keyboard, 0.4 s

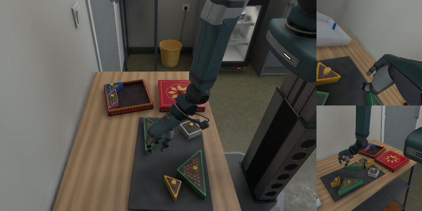R 6 623 465, -13 98 -15, -92 -18 -34, 14, tips 15 26 124, 15 67 125, 7 43 74. Base. Camera 1564, 1 67 74, 100 -2 0

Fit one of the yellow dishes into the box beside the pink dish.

> d40 f12 s67 k1 q3 l8 x1
